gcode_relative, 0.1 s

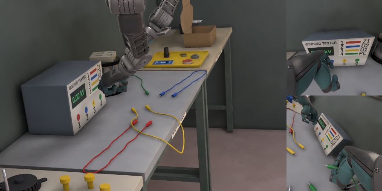R 179 -104 911, 14 2 -99, 78 61 12, 2, tips 18 34 106, 18 56 108, 6 45 63, -10 44 56. L 181 192 891, 15 -46 -88, -96 -29 -1, 11, tips 17 -28 106, 17 -66 108, 6 -43 75, -10 -40 66. Base. Camera -439 1764 1422, 29 -90 -31, -96 -28 -9

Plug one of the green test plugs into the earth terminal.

T1 G91 G1 X-0.6 Y-1.0 Z10.3 A-3.0 B-2.4 C1.3 S0.2
